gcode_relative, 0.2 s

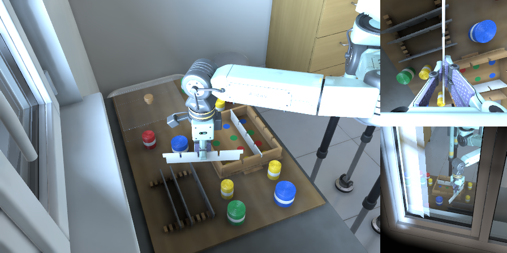R 753 16 122, 3 0 -100, -35 -94 -1, 3. Base. Camera 950 540 781, -22 -68 -70, -93 37 -7

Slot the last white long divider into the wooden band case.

G91 G1 X-16.7 Y-11.3 Z0.0 A0.1 B-0.2 C15.5 S0.0
